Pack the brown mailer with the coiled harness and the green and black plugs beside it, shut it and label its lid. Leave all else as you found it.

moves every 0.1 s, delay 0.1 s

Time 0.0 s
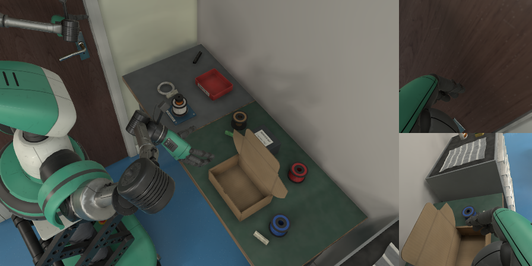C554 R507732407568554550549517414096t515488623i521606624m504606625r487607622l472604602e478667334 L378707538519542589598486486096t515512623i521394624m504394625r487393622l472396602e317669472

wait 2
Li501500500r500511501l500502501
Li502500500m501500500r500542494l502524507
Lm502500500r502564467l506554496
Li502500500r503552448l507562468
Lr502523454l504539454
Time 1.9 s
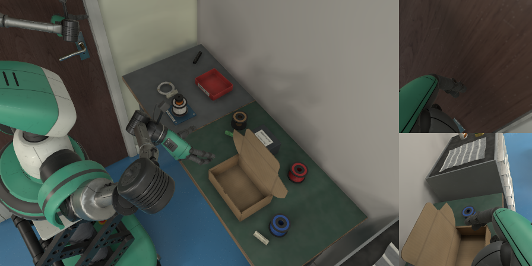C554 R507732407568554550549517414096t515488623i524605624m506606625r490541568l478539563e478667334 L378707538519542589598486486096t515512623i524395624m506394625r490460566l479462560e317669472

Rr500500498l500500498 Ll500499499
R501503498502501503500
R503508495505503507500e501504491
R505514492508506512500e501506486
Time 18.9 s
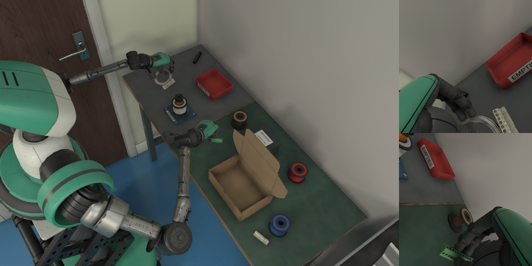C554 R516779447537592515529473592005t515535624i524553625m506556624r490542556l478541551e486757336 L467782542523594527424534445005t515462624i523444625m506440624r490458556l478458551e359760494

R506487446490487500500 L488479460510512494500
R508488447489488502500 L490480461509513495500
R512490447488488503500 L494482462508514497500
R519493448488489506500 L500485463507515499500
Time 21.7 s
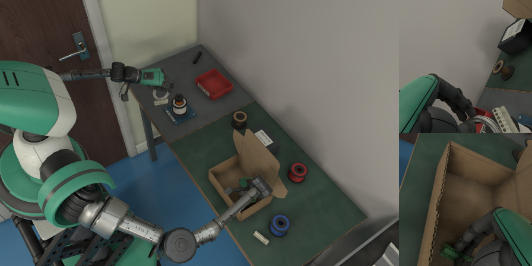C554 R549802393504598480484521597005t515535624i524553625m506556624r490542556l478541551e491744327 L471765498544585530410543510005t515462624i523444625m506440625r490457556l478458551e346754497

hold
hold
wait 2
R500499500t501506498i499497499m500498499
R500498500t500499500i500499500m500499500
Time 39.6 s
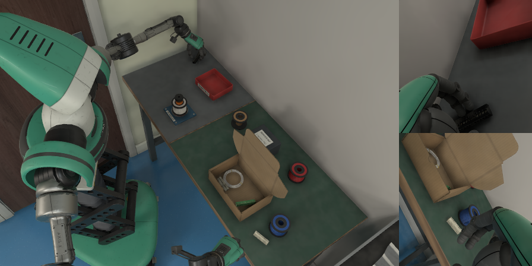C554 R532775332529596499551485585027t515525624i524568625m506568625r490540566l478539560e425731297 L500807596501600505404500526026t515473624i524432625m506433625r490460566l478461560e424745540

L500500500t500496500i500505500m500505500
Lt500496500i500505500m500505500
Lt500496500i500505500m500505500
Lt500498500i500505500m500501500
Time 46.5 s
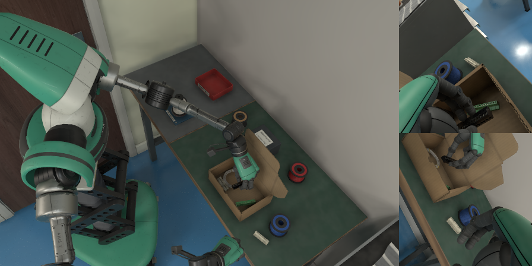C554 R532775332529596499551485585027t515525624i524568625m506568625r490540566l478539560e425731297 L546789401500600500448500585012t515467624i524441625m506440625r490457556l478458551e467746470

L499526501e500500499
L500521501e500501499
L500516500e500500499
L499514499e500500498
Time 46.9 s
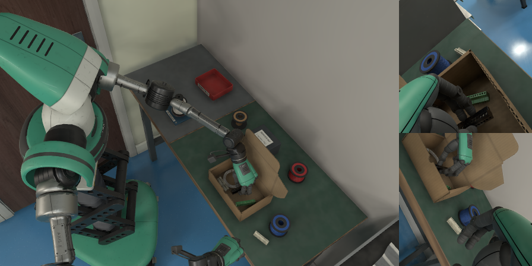C554 R532775332529596499551485585027t515525624i524568625m506568625r490540566l478539560e425731297 L546800401499600500448500585012t515467624i524441625m506440625r490457556l478458551e467746470

L499511500e500500498
L500506500
hold
hold
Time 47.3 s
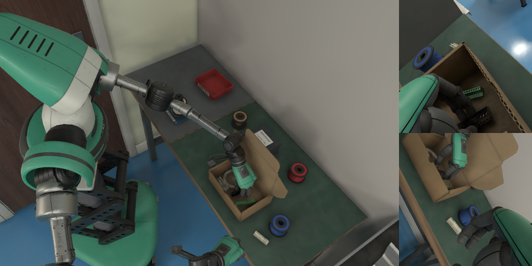C554 R532775332529596499551485585027t515525624i524568625m506568625r490540566l478539560e425731297 L546805401499600500448500585012t515467624i524441625m506440625r490457556l478458551e467746469

hold
hold
hold
Lt500494499i499503499m500504499
Lt501500500i500501500m500501500
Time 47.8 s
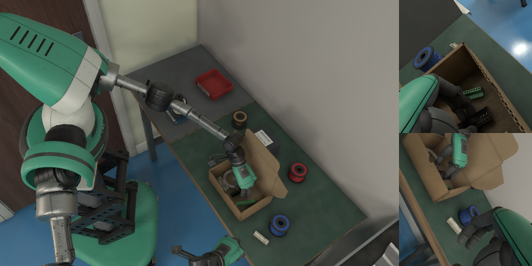C554 R532775332529596499551485585027t515525624i524568625m506568625r490540566l478539560e425731297 L547805401499600500448500585012t515467624i524441625m506440625r490457556l478458551e467746469

Lt500501500i500499500m500499500
Lt500501500i500498500m500498500
Lt500501500i500497500m500497500
Lt500502500i500497500m500497500
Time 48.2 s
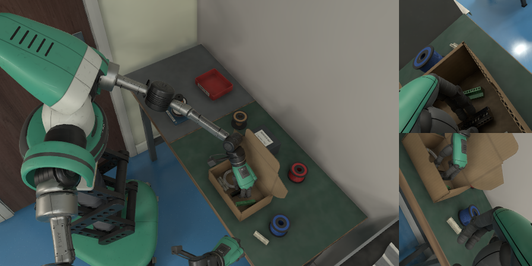C554 R532775332529596499551485585027t515525624i524568625m506568625r490540566l478539560e425731297 L547805401499600500448500585016t515469624i524439625m506438626r490457556l478458551e467746469

Lt500505500i500494500m500495500r500501502l501502502
Lr500502506l500501502
Li500496500m500497500r500501505l500501504
Lr500501503l500501503
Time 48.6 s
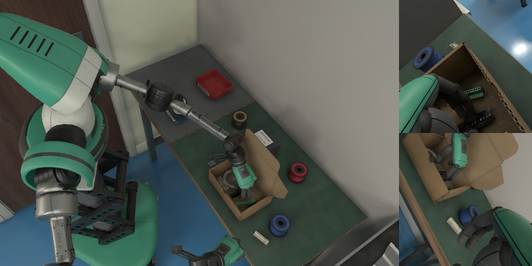C554 R532775332529596499551485585027t515525624i524568625m506568625r490540566l478539560e425731297 L547805401499600500448500585025t515473624i524433625m506433626r490459560l478459553e467746469

Lr500500502l501502504
Lr500500502l501502503
Lr500500502l501501503
Lr500500502
Lr500500502l500500502
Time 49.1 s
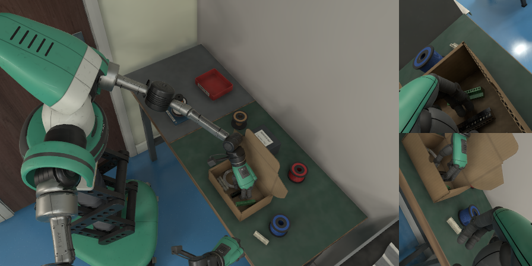C554 R532775332529596499551485585027t515525624i524568625m506568625r490540566l478539560e425731297 L547805401499600500448500585026t515474624i524432625m506433626r490459563l479461558e467746469

Lr500500502
hold
Lr500501501
hold
R500499501501501501500 L500495501e503495505
R501498501502503502500 L499487501e504492509
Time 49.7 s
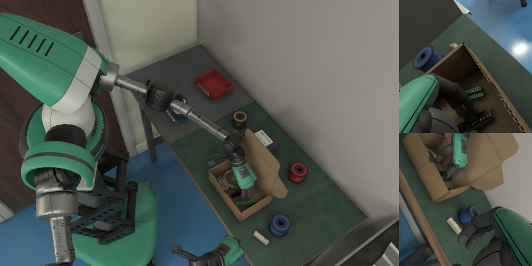C554 R532775332529596499551485585027t515525624i524568625m506568625r490540566l478539560e425731297 L546804401499600500448500585026t515474624i524432625m506433626r490460566l478461559e467746469

R501497502504505504500 L498478501501500499500e504491513
R501495503506506505500 L496472501e504491515
R502495504507507506500 L494465500501500498500
R502495504508509507500 L492457500502499496500
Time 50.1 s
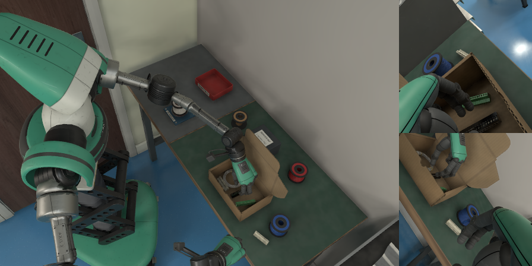C554 R532774333523597504558483580027t515525624i524568625m506568625r490540566l478539560e426731297 L545795401501600501448500585027t515474624i524432625m506433626r490460566l478461559e469742474

R502495504509510508500 L488457505500496495500
R502494504509510508500 L481465513494492495500
R503494505509510507500 L477475520490488495500
R503494505508509507500 L476482523488486494500
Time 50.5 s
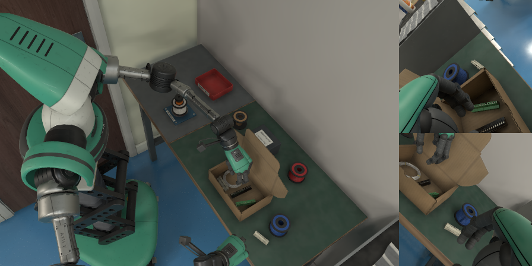C554 R532771335513598515570481569027t515525624i524568625m506568625r490540566l478539560e428733298 L539778404509600497441508580027t515474624i524432625m506432626r490460566l478461559e469739488

R502495504508509507500 L477486522487487495500
R501495503507508507500 L478489520488488495500e480510540
R501496502506507505500 L482491516490489496500
R501497502505505504500 L486493512492492497500
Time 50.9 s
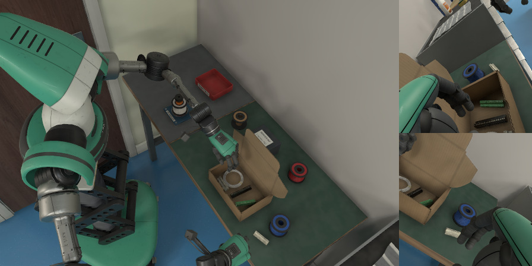C554 R533769337505597524580482557027t515525624i524568625m506568625r490540566l478539560e430734299 L530772413520596483429526565027t515474624i524432625m506432626r490460566l478461559e461744507

R501498501503503503500 L491495508495495499500
hold
hold
hold
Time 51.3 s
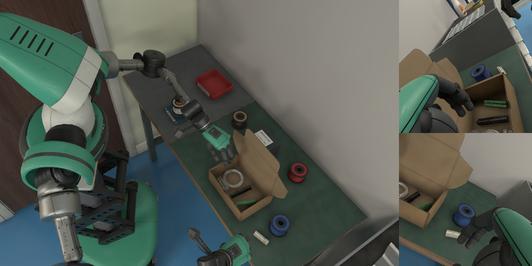C554 R533769338502596528583482554027t515525624i524568625m506568625r490540566l478539560e430734299 L527771415523595478425532558027t515474624i524432625m506432626r490460566l478461559e456746513

hold
B500498502
B499491509
B498482519
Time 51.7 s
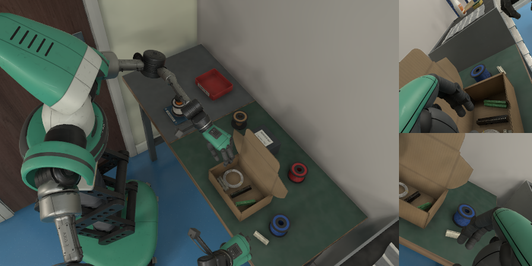C554 R534768338502596528582483554027t515525624i524568625m506568625r490540566l478539560e431734299 L527771416523595478425531558027t515474624i524432625m506432626r490460566l478461559e457746513

B498473528
B498464536
R500501498 B497457544
B497452550
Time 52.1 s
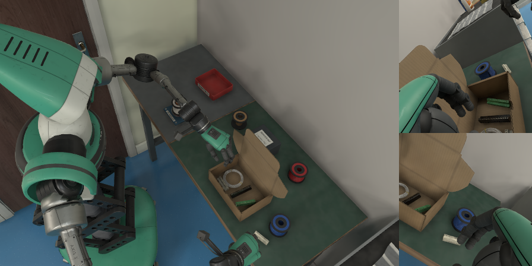C554 R540768338500596528577482561027t515525624i524568625m506568625r490540566l478539560e440734292 L527771415525595480420531551027t515474624i524432625m506432626r490460566l478461559e449746507

B497450553
B498448555
B498448555
B497449553
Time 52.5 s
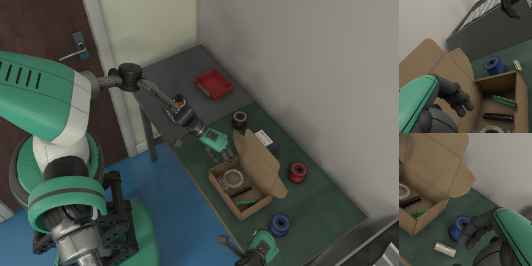C554 R552768341495596527566482573027t515525624i524568625m506568625r490540566l478539560e459734279 L527771415528595485413531538027t515474624i524432625m506432626r490460566l478461559e436746494

B497453549
B498459543
B498466536
B498474527
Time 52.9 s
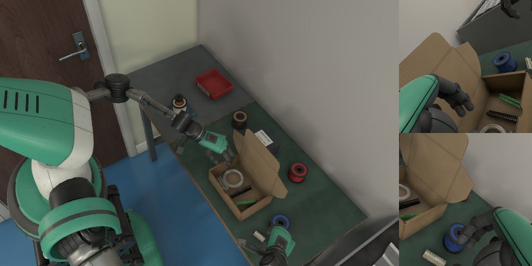C554 R562769344492596527556482581027t515525624i524568625m506568625r490540566l478539560e480734271 L527771414529595489409531526027t515474624i524432625m506432626r490460566l478461559e425746479

B498483518
hold
hold
hold
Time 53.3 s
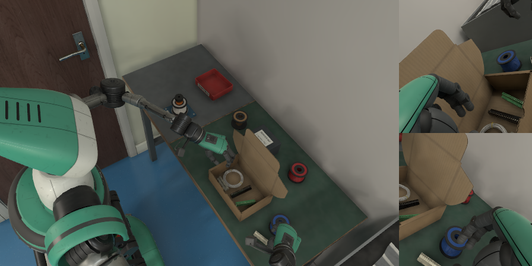C554 R565769346490596526552482583027t515525624i524568625m506568625r490540566l478539560e488734268 L527771414530595490407531522027t515474624i524432625m506432626r490460566l478461559e422746473

hold
hold
hold
hold
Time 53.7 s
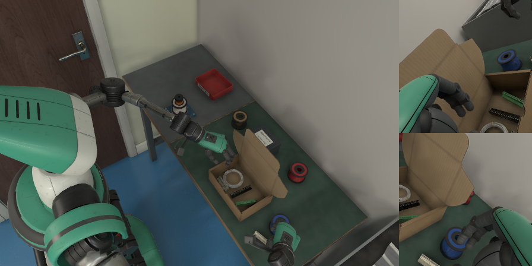C554 R565769346490596526552482583027t515525624i524568625m506568625r490540566l478539560e488734268 L527771414530595490408531522027t515474624i524432625m506432626r490460566l478461559e422746473

hold
hold
R502496504501501501500 L501494508498498501500
R505492508501503503500 L502488516496496501500
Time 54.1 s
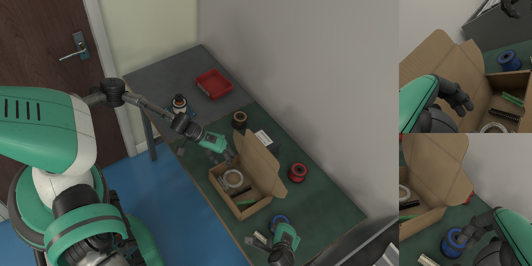C554 R565769346490596526552482583027t515525624i524568625m506568625r490540566l478539560e488734268 L527771414530595490407531522027t515474624i524432625m506432626r490460566l478461559e422746473

R507489513502504505500 L504481526493493502500
R508488515502505505500 L504476533491491503500
R509485518503506506500 L505471538490489503500
R510483519503506507500 L506470541489489503500
